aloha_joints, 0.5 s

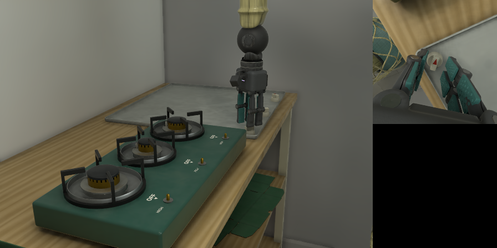R joints 132 3 -2 133 15 1 127, 508 -251 54, 0 0 -100, 57 -82 0, 35. Torso joints 715. Camera 545 884 417, 13 -94 -32, -99 -13 -1
[2.312, 0.052, -0.042, 2.326, 0.255, 0.015, 2.212, 0.31, 0.715]

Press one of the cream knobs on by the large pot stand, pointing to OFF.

[2.277, 0.061, -0.037, 2.315, 0.258, 0.042, 2.205, 0.31, 0.715]
